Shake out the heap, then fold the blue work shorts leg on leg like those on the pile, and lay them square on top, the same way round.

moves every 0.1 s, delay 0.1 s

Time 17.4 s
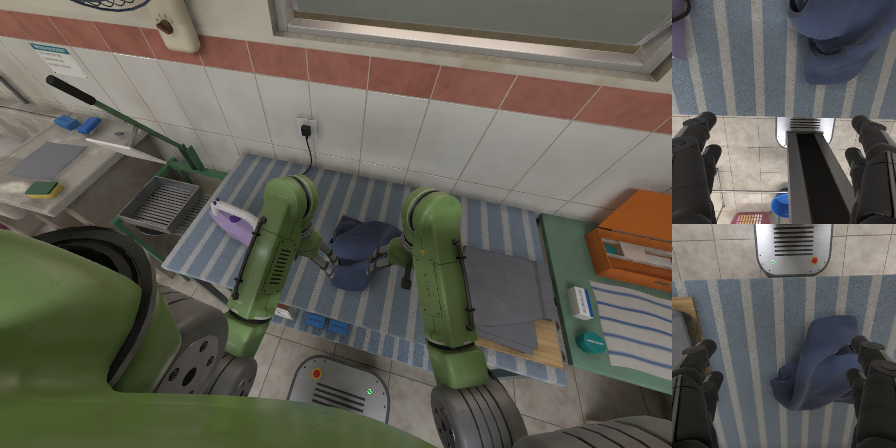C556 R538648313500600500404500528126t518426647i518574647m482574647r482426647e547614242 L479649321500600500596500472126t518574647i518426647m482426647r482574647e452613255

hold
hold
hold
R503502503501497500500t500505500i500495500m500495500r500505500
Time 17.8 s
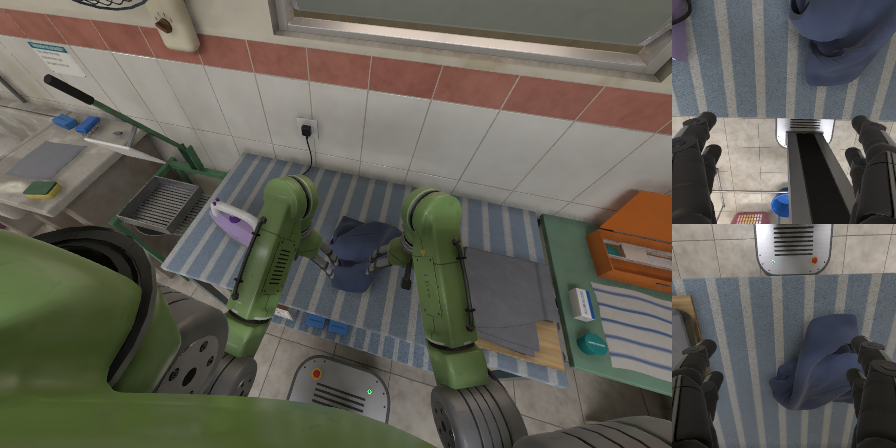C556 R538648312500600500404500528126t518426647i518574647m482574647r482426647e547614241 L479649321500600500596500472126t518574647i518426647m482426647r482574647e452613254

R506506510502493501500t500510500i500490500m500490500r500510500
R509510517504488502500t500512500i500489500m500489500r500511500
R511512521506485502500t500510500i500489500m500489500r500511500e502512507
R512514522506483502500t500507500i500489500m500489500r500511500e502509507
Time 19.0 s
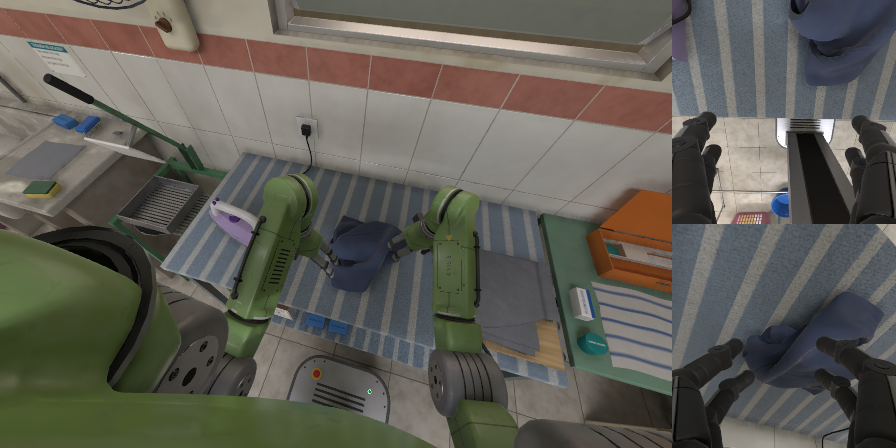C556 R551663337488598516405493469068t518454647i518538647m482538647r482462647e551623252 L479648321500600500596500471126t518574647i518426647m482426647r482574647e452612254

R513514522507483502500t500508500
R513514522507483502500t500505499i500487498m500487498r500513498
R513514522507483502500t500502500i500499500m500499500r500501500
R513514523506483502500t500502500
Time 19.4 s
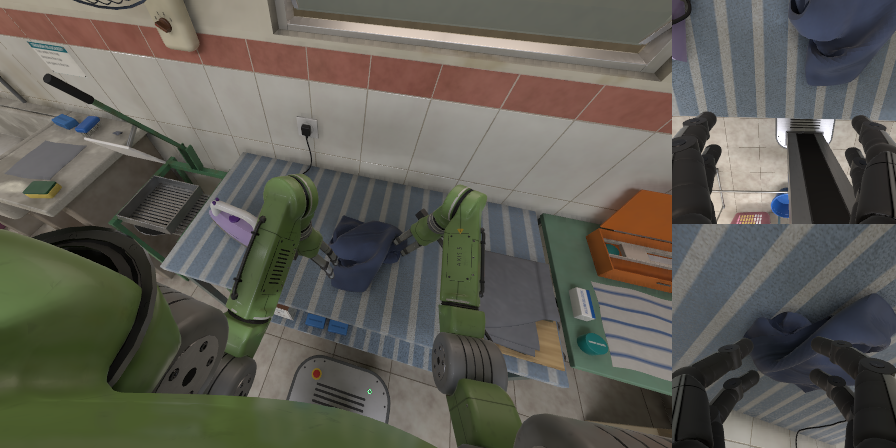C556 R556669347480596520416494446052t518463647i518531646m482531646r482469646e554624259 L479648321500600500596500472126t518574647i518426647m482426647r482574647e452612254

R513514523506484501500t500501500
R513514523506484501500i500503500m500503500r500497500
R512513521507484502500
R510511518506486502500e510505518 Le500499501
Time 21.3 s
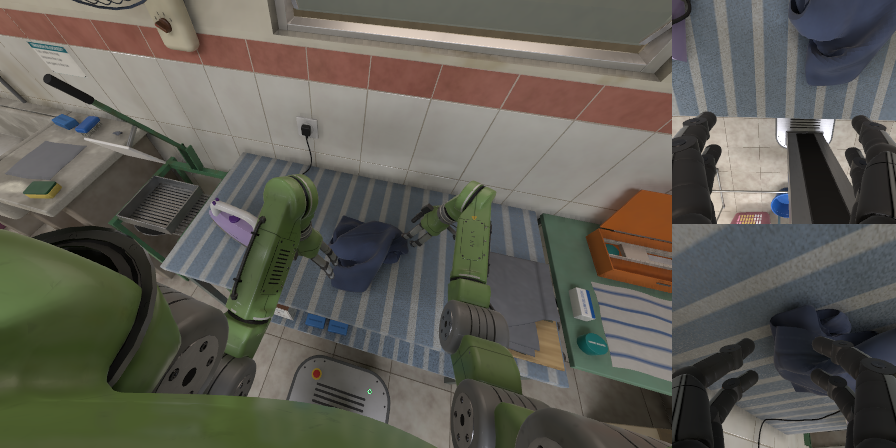C556 R564678361469592523441500420055t518464647i518536647m482536647r482464647e561626273 L479648320500600500596500472126t518574647i518426647m482426647r482574647e452612253

R495515504t500502500i500498500m500498500r500502500e499516504 Le500499501
R495515505t500507499i500490498m500490498r500510498e499516504 Le500497500
R496511502t500499501i500503501m500503501r500497501e499510502
Re499504500
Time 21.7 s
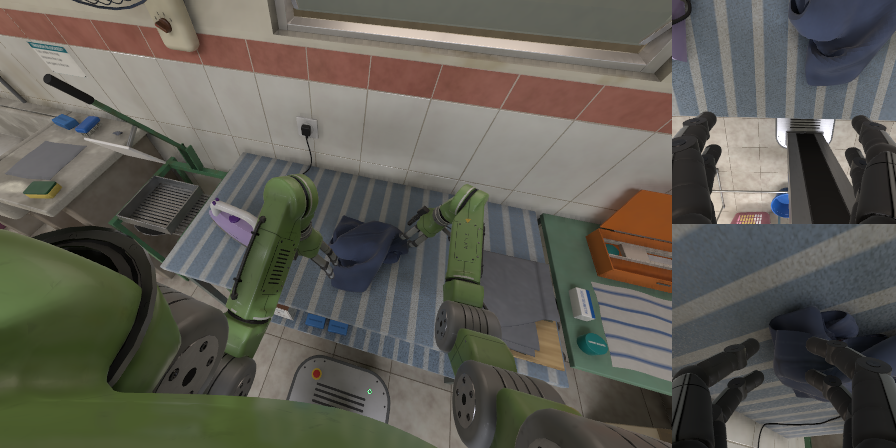C556 R562683363469592523441500420044t518469646i518530646m482530646r482471646e561632274 L479648320500600500596500472126t518574647i518426647m482426647r482574647e452612253

R498502497
Rt500499500i500502500m500502500r500498500
hold
hold
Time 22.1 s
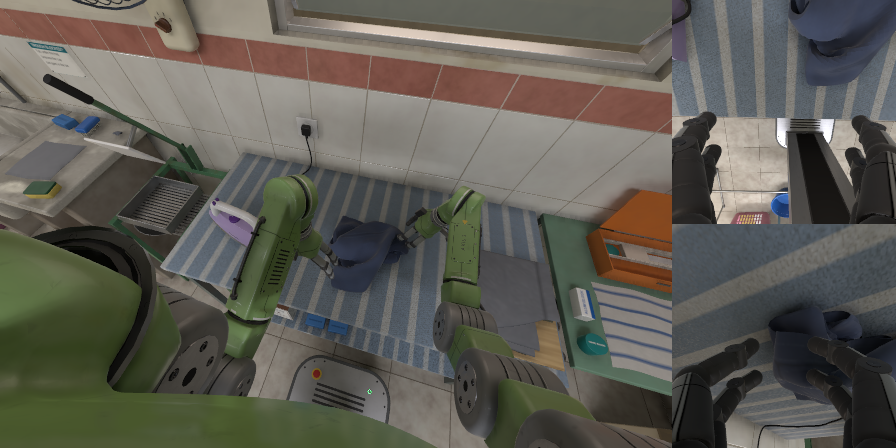C556 R561684363469592523441500420046t518469647i518531647m482531647r482469647e560633274 L479648320500600500596500472126t518574647i518426647m482426647r482574647e452612253

Rt500503500i500498500m500498500r500502500
Rt500505500i500495500m500495500r500505500
R500499499t500505500
Rt500506500i500495500m500495500r500505500
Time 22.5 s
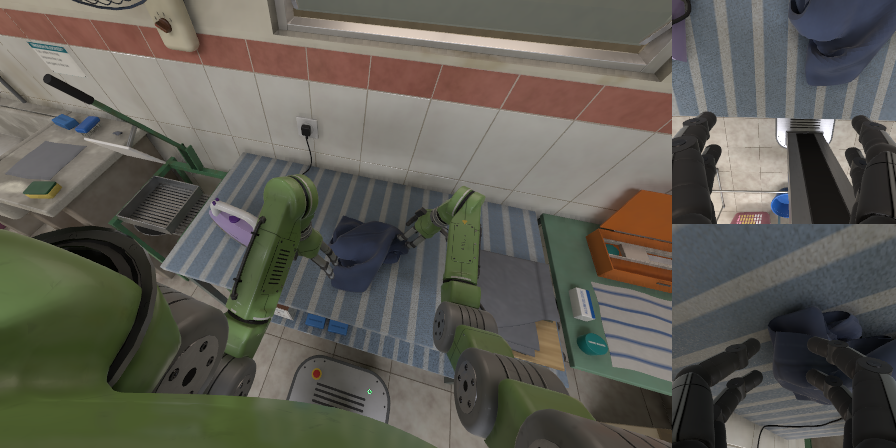C556 R561684363469592523441500420043t518471647i518530647m482530647r482470647e560633274 L479648320500600500596500472126t518574647i518426647m482426647r482574647e452612253

Rt500506500i500495500m500495500r500505500
Rt500506500i500495500m500495500r500505500
Rt500506500i500495500m500495500r500505500
Rt500506500i500495500m500495500r500505500
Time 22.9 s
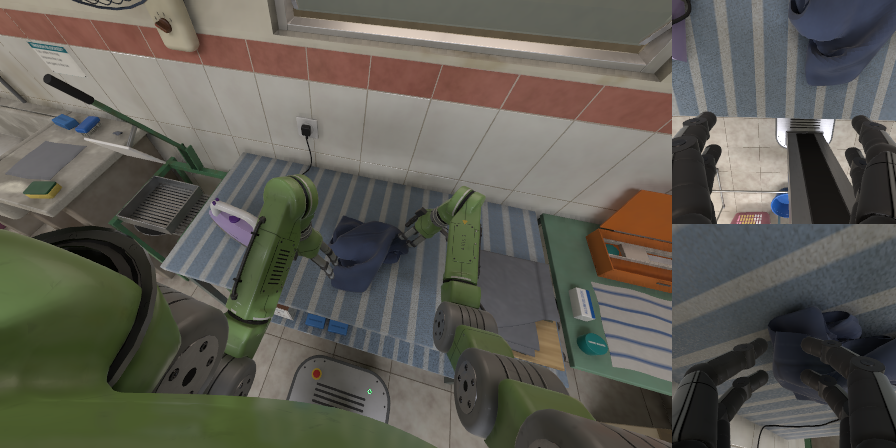C556 R561684363469592523441500420030t518478647i518524647m482524647r482476647e561633274 L479648320500600500596500472126t518574647i518426647m482426647r482574647e452612253

Rt500506500i500495500m500495500r500505500
Rt500506500i500495500m500495500r500505500
Rt500505500i500495500m500495500r500505500
Rt500505500i500495500m500495500r500505500
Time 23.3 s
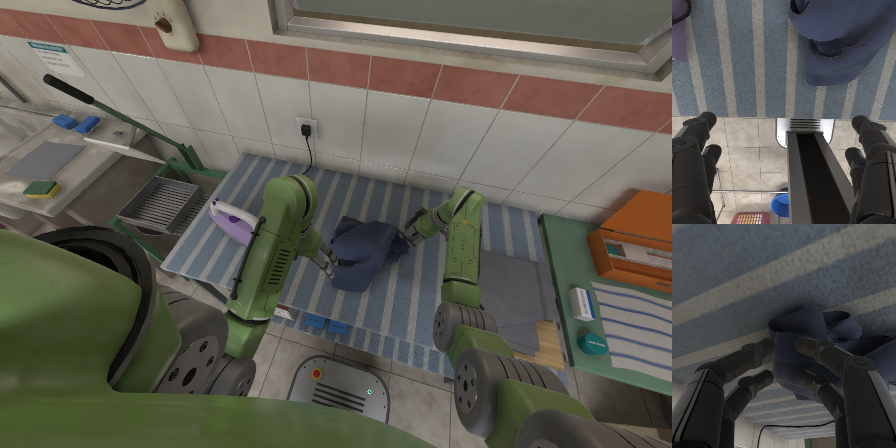C556 R561684363469592523441500420017t518485647i518518647m482518647r482482647e561633274 L479648320500600500596500472126t518574647i518426647m482426647r482574647e452612253

Rt500505500i500495500m500495500r500505500
Rt500505500i500495500m500495500r500505500
Rt500505500i500495500m500495500r500505500
Rt500505500i500495500m500495500r500505500
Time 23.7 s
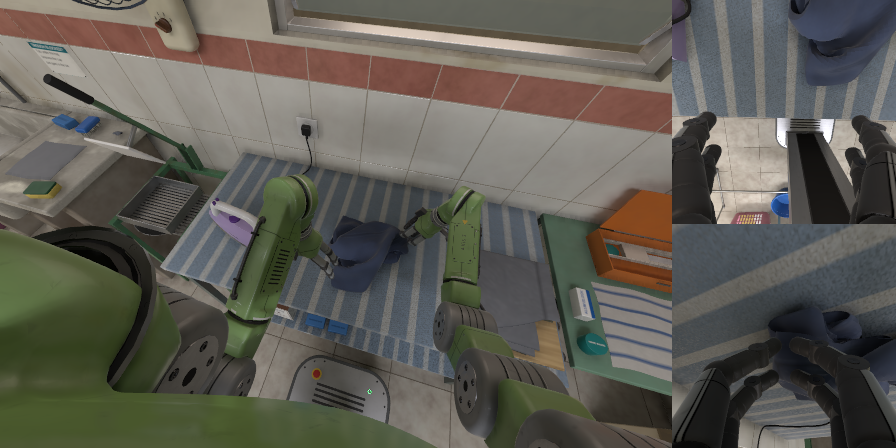C556 R561684363469592523441500420005t518491647i518513647m482513647r482487647e561633274 L479648320500600500596500472126t518574647i518426647m482426647r482574647e452612253

Ri500495500m500495500r500505500
Ri500495500m500495500r500505500
Rt500503499i500496499m500497499r500503499
Rt500512494i500483492m500484492r500516492
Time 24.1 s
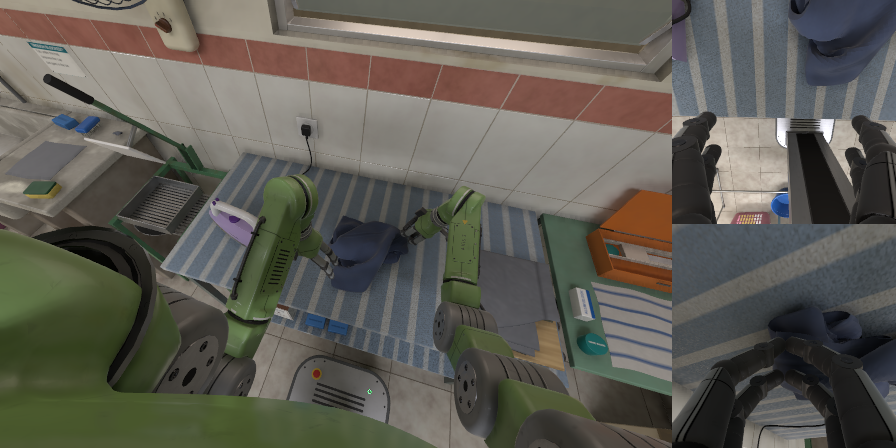C556 R561684363469592523441500420000t518495647i518509647m482508647r482492647e561633274 L479648320500600500596500472126t518574647i518426647m482426647r482574647e452612253

Rt500508496i500488495m500490495r500510495
Rt500504498i500494497m500496498r500504498
Rt500503499i500495498
R500498499t500502499m500497499r500503499
R502493497t500496499i500501499m500503500r500497500
R505486496t500483500i500514500m500515501r500485501
R508476493t500477500i500523500m500524501r500476501
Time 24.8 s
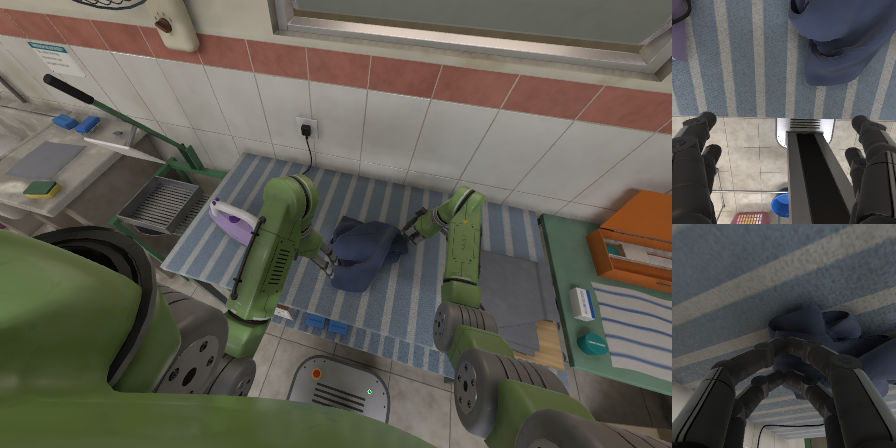C556 R562683363469592523440500420000t518495647i518508647m482507646r482493646e561633274 L479648320500600500596500472126t518574647i518426647m482426647r482574647e452612253

R510469491t500477500i500523500m500523500r500477500
R512464490i500515500
R512464491
R510470492i500502500m500502500r500498500
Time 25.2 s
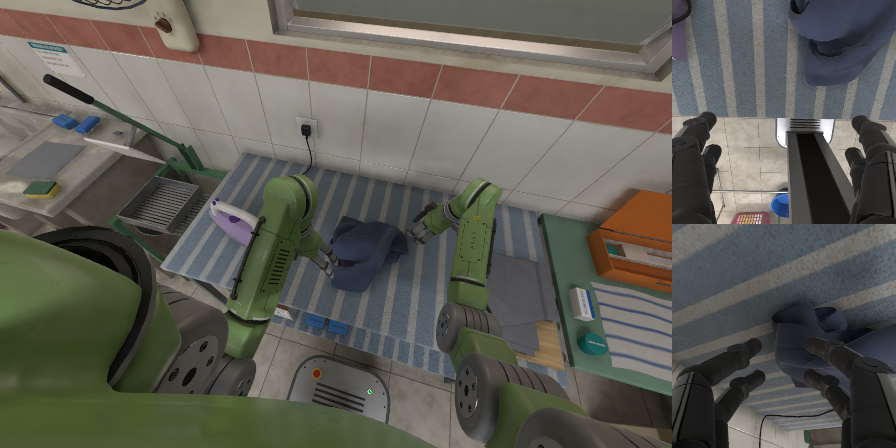C556 R565672360469592524440500420044t518470647i518530647m482530647r482470647e562632273 L479648320500600500596500472126t518574647i518426647m482426647r482574647e452612253

R507478494
R503487496
R501495498
hold
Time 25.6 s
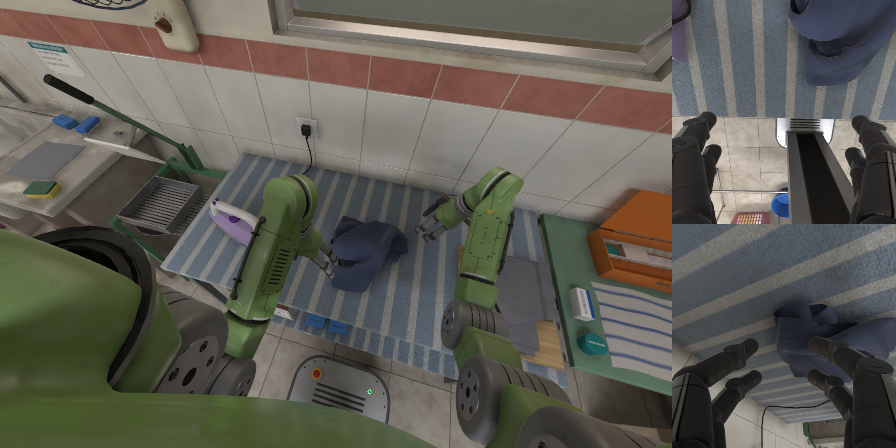C556 R569662358469592523440500420048t518468647i518532647m482532647r482468647e564631274 L479648320500600500596500472126t518574647i518426647m482426647r482574647e452612253

hold
hold
R500500499500499499500
R502503499501498497500
R505508498501497494500
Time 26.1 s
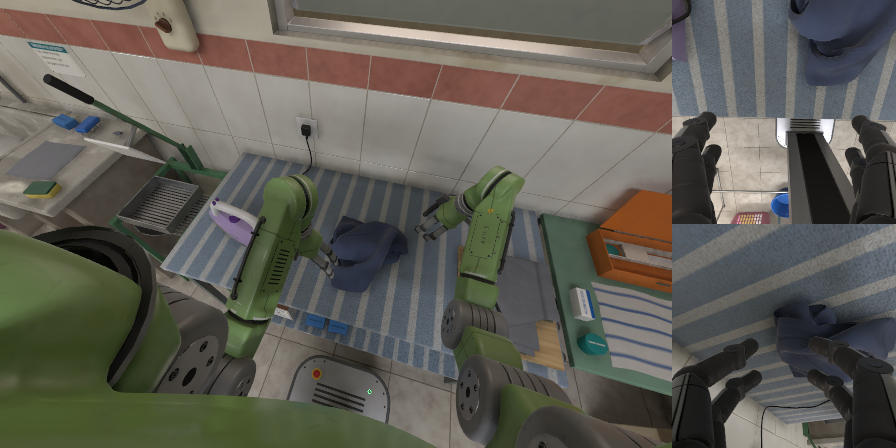C556 R569663357469592523441500419048t518468647i518532647m482532647r482468647e564630274 L479648320500600500596500472126t518574647i518426647m482426647r482574647e452612253

R509513496501495490500
R512517495501492486500
R515520494501490482500
R519522493501487479500
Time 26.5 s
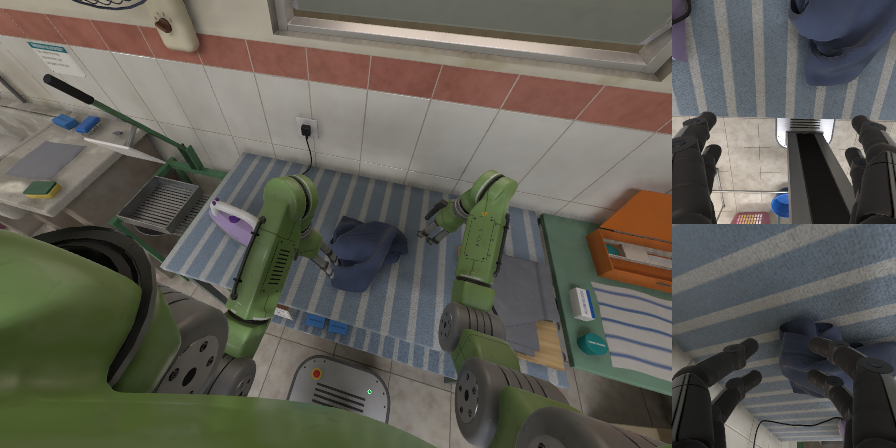C556 R573668357479595522447508415048t518468647i518532647m482532647r482468647e562632273 L479648320500600500596500472126t518574647i518426647m482426647r482574647e452612253

R523521492500484475500
R526520491499481472500
R529517490498478468500
R531512490496474465500
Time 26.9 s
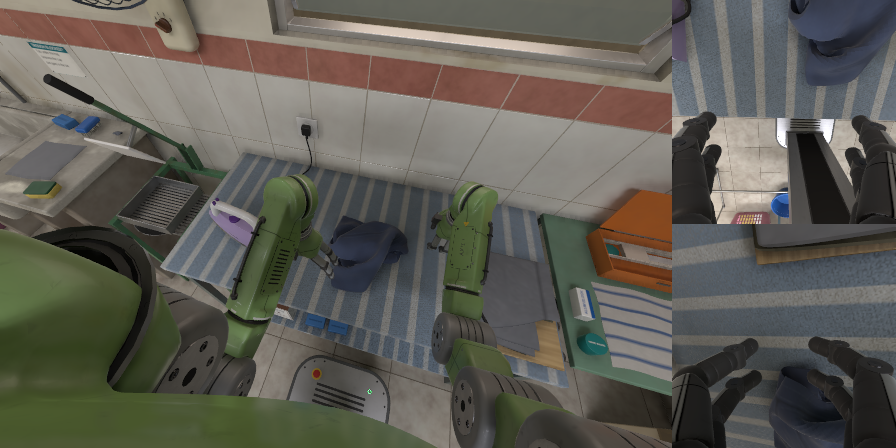C556 R583677354508598520473522406048t518468647i518532647m482532647r482468647e559635269 L479648320500600500596500472126t518574647i518426647m482426647r482574647e452612253

R531506490493470461500
R529498492490466458500
R524489496487463456500
R518482500485460454500
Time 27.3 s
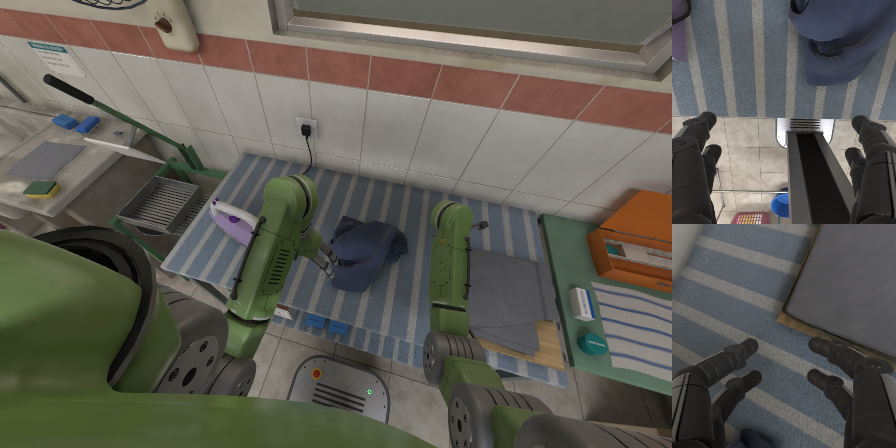C556 R596680350547585523523513404048t518468647i518532647m482532647r482468647e554639261 L479648320500600500596500472126t518574647i518426647m482426647r482574647e452612253

R510477505483459453500
R501478510482460456500
R492483514483461459500
R485490515484462464500
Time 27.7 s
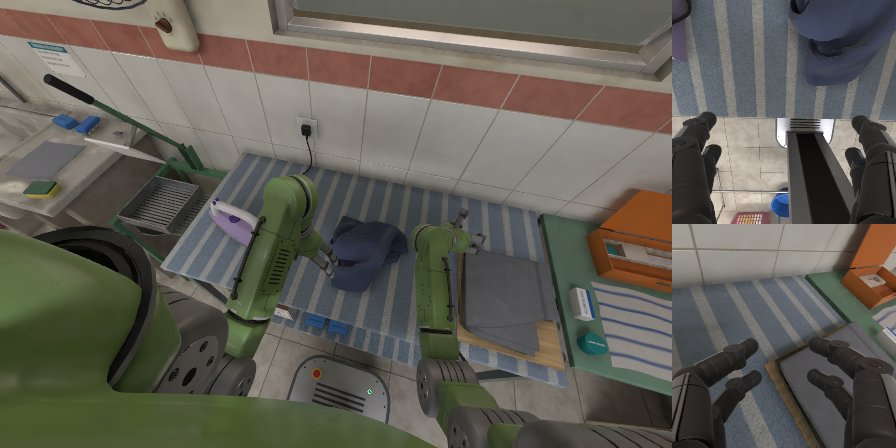C556 R602671353574553542565463434048t518468646i518532647m482532647r482468647e550643250 L479648321500600500596500472126t518574647i518426647m482426647r482574647e452612253

R479497515485462467500
R472502514486462469500
R465506511487462470500
R459507510488461470500
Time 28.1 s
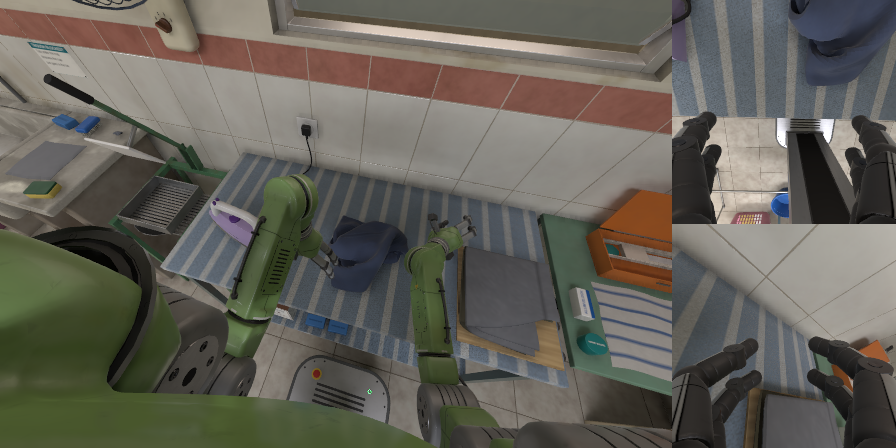C556 R594668360564532570559421482048t518468647i518532647m482532647r482468647e549645239 L479648321500600500596500472126t518574647i518426647m482426647r482574647e452612253

R456506511490461469500
R454502513492461468500
R453499512495461468500
R452496508499462467500
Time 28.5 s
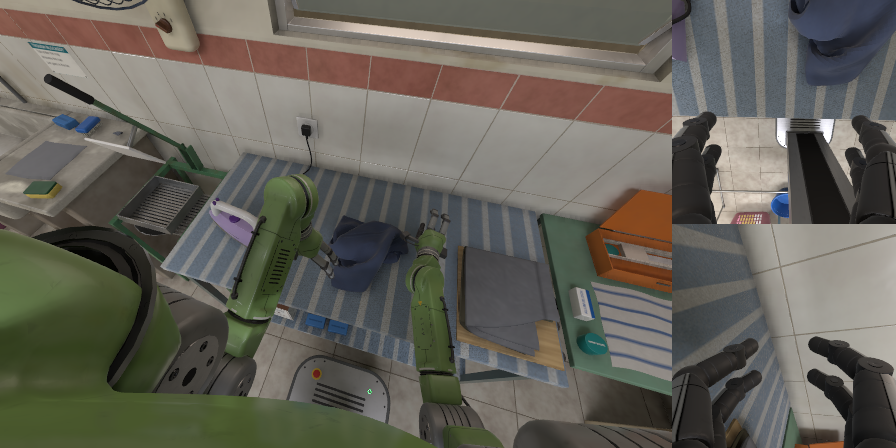C556 R575671366531525592519404519048t518468646i518532647m482532647r482468647e549645233 L479648321500600500596500472126t518574647i518426647m482426647r482574647e452612254

R448494504503460465500e502450513 Le500503501
R440492501506455460500e503464513
R425495499505447456500e503479513
R423491500504445455500e505480521
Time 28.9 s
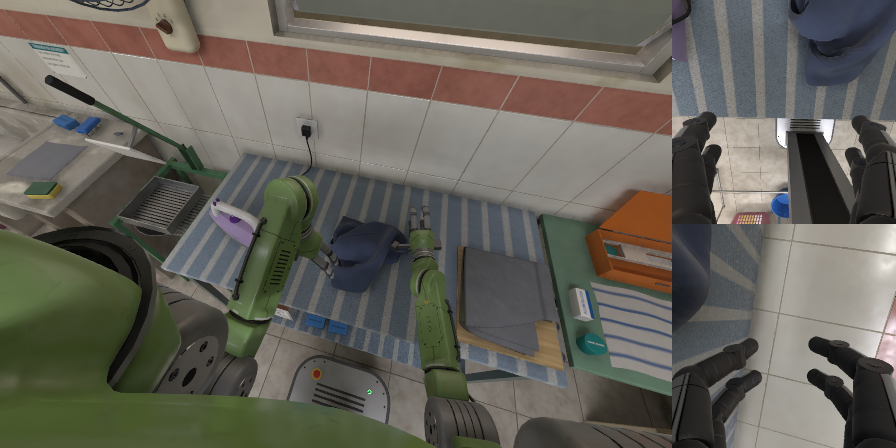C556 R563667370506513599476404514048t518468646i518532647m482532647r482468647e549635235 L479649321500600500596500472126t518574647i518426647m482426647r482574647e452613254

R446494500504456462500
R467484507508465469500
R477490505505468470500
R488495502502470470500e509492532
